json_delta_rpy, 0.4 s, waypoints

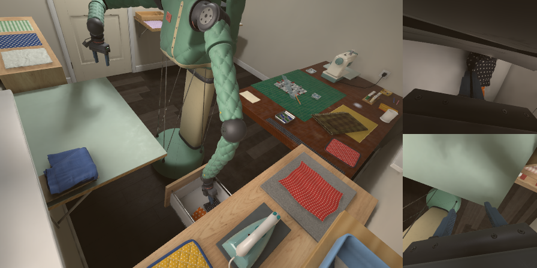R 494 -252 1011, -1 0 -100, 58 -81 0, 66. L 201 683 390, -1 50 -87, -1 87 50, 3. Base. Camera 837 1038 1663, -53 -50 -69, -78 61 16

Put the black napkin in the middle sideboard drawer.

{"right": {"position": {"x": 0.0, "y": 0.1, "z": 0.0}, "rotation": {"roll": 0.1, "pitch": 0.0, "yaw": 0.4}}, "left": {"position": {"x": 0.1, "y": 0.2, "z": 0.1}, "rotation": {"roll": 0.0, "pitch": 0.2, "yaw": 0.0}, "grip": 0.24}, "base": {"forward": 0.0, "left": -0.1, "turn_left": 0.0}}
